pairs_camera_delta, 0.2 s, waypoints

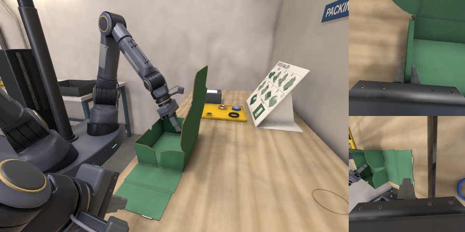R -113 179 342, 23 44 87, -23 89 -39, 0. L 19 52 726, 46 87 20, -32 37 -87, 9. Base. Camera 359, -2 -92 -38

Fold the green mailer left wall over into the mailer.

R: position x=+0 y=+1 z=+1 grip=+1 | L: position x=+0 y=+8 z=+2 rotation rx=+0.0 ry=-0.3 rz=+0.6 grip=-4 | base forward=+0 left=+0 turn_left=+0.0
